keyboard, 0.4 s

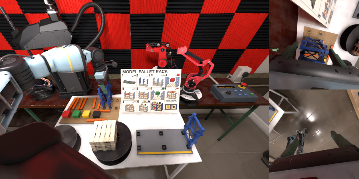R 473 291 -57, 1 100 0, 89 -1 -45, 110. L -176 420 535, 13 99 1, 0 1 -100, 104. Base. Head 27 40. Camera 604, 0 64 77, 100 0 0

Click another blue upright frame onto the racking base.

L> x24
